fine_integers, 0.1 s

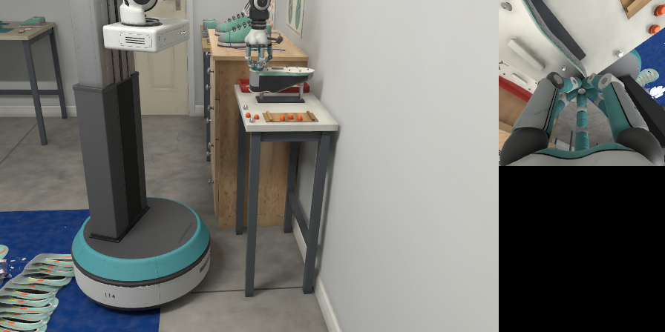R 454 223 968, 0 0 -100, -96 -27 0, 12, tips 0 -15 145, 14 -5 145, 8 11 145, -8 11 145, -14 -4 145. Camera 830 -1531 1379, -20 88 -43, 97 23 3
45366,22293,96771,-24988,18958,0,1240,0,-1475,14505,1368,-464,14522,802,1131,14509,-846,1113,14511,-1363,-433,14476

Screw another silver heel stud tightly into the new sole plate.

45367,22289,96762,-25021,19003,-14,1010,0,569,13166,-1504,487,12293,-937,-1266,12322,909,-1281,12314,1421,443,12330
